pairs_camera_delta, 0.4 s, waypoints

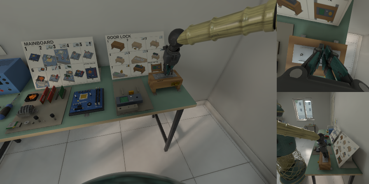R 183 -137 788, -3 54 84, 100 -6 7, 8. Camera 1343, 0 -74 -68

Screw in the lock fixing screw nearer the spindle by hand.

position x=+7 y=+1 z=-1 rotation rx=-0.4 ry=+19.7 rz=+17.6 grip=+10
